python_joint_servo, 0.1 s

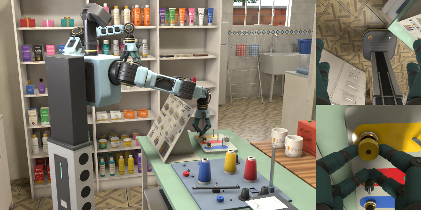R joints 68 41 -82 62 78 -76 64, 568 -316 62, 0 0 -100, 73 -69 0, 21, tips 18 -18 131, 19 19 131, -19 7 127, -19 -5 126. L joints 129 34 -107 89 -59 97 -38, 472 147 418, 0 0 -100, 0 -100 0, 112, tips 19 66 131, 19 -66 131, -19 -66 131, -19 66 131. Torso joints 736. Base. Camera -1008 -1306 672, 75 62 -24, 64 -77 -1
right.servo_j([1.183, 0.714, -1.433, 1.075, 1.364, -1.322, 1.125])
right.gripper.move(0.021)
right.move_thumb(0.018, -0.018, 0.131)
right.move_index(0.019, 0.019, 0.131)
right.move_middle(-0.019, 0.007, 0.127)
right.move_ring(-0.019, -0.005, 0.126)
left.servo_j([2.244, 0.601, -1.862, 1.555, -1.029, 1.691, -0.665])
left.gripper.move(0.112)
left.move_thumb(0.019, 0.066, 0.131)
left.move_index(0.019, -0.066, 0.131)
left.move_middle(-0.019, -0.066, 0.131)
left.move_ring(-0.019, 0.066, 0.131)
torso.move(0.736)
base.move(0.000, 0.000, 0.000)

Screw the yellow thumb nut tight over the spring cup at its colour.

right.servo_j([1.158, 0.722, -1.396, 1.120, 1.331, -1.341, 1.641])
right.gripper.move(0.006)
right.move_thumb(0.018, -0.001, 0.124)
right.move_index(0.019, -0.008, 0.119)
right.move_middle(-0.019, -0.004, 0.121)
right.move_ring(-0.019, 0.007, 0.120)
